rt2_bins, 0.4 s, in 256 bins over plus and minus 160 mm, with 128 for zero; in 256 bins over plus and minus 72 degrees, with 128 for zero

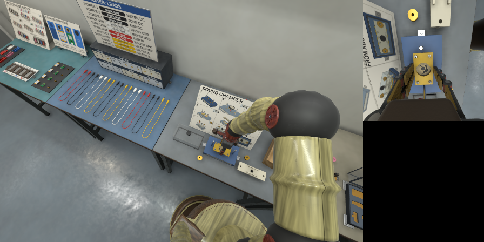R 427 231 63, 0 0 -100, -97 -23 0, 55. Base. Camera 29 235 986, 38 29 -88, 61 -79 0

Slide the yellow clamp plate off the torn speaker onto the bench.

0 128 128 133 128 128 128 165 128 128 128
